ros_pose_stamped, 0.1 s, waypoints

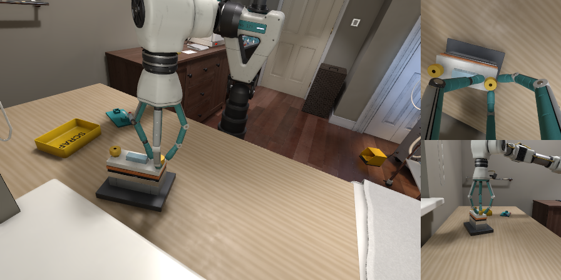R 711 -31 893, 0 0 -100, 7 100 0, 29, tips 0 -21 199, 18 10 199, -18 10 199. Base. Camera 1042 172 1214, -80 -22 -55, -35 93 14
pose: {position: {x: 0.7108, y: -0.0312, z: 0.8933}, orientation: {x: 0.033, y: 0.999, z: 0.001, w: 0.001}}
gripper: {position: 0.0287}
thumb: {thumb_x: 0.0000, thumb_y: -0.0209, thumb_z: 0.1991}
index: {index_x: 0.0180, index_y: 0.0104, index_z: 0.1991}
middle: {middle_x: -0.0178, middle_y: 0.0102, middle_z: 0.1990}
base: {forward: 0.0000, left: 0.0000, turn_left: 0.000}

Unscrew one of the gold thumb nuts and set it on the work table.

pose: {position: {x: 0.7110, y: -0.0315, z: 0.8938}, orientation: {x: 0.344, y: 0.939, z: 0.001, w: 0.001}}
gripper: {position: 0.0292}
thumb: {thumb_x: 0.0000, thumb_y: -0.0210, thumb_z: 0.1990}
index: {index_x: 0.0179, index_y: 0.0105, index_z: 0.1991}
middle: {middle_x: -0.0180, middle_y: 0.0102, middle_z: 0.1990}
base: {forward: 0.0000, left: 0.0002, turn_left: 0.000}
